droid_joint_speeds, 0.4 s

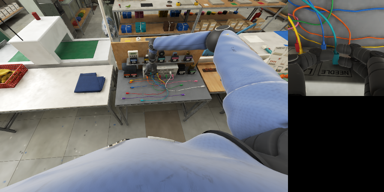R joints 84 23 -109 76 -65 -4 54, 879 -132 85, 6 -1 -100, 0 100 -1, 5, tips 0 -16 158, 15 9 160, -15 15 160. Torso joints 878. Base. Camera 126 -9 878, 52 -3 -85, -6 -100 0

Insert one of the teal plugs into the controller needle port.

[0.00, -0.03, 0.00, -0.08, 0.00, 0.03, -0.04, 1.00, 0.000, 0.017, -0.013, 0.000, -0.014, -0.009, 0.000, -0.014, -0.008, 0.000, 0.000, 0.000, 0.000]
